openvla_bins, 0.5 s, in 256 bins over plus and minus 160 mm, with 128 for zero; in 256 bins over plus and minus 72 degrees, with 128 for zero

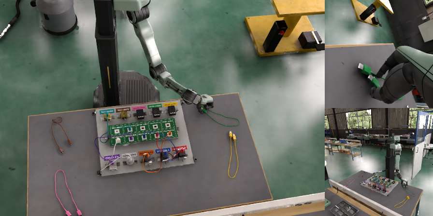R 277 11 2232, 15 69 71, 76 -53 36, 16, tips 20 32 149, 20 80 150, 8 52 89, -14 48 79. Base. Camera 2754, 8 -48 -87

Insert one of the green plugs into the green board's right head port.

128 128 128 128 128 128 9 128 135 128 129 121 128 128 128 128 128 128 128 128 128 128
